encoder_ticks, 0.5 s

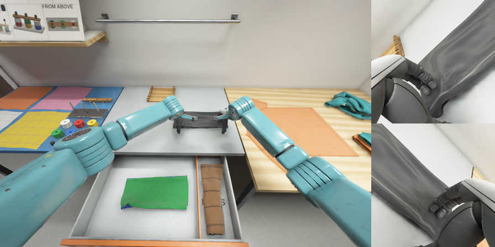R joints 59 17 -41 66 23 -66 31, 678 -181 777, -2 1 -100, 100 -1 -2, 59, tips 15 10 124, 21 83 125, 4 84 125. L joints 77 2 -76 49 35 -59 54, 679 33 778, -1 0 -100, -100 1 1, 58, tips 15 -10 124, 21 -84 125, 4 -84 125. Torso joints 238. Base. Head 0 45. Camera 178 0 1295, 71 0 -71, 0 -100 0
2723,2238,1578,2796,2308,1294,2397,59,15,10,124,21,83,125,4,84,125,2919,2076,1185,2607,2443,1373,2663,58,15,-10,124,21,-84,125,4,-84,125,238,0,0,2048,2049,2559

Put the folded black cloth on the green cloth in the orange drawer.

2668,2263,1576,2922,2285,1233,2447,58,15,10,124,21,84,125,4,83,125,2885,2168,1181,2794,2413,1301,2728,58,15,-11,124,21,-84,125,4,-83,126,238,0,0,2048,2050,2559
